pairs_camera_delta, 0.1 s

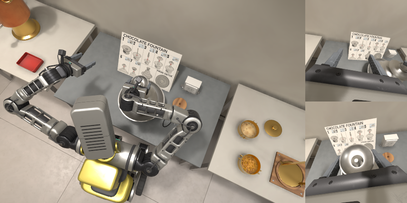R -65 -97 991, 21 -49 85, 96 26 -8, 90. L -339 -218 982, 48 -52 71, 84 51 -19, 78. Base. Camera 1263, 1 -36 -93

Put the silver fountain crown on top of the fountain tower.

R: position x=+0 y=+0 z=+0 grip=+20 | L: position x=+0 y=+0 z=+0
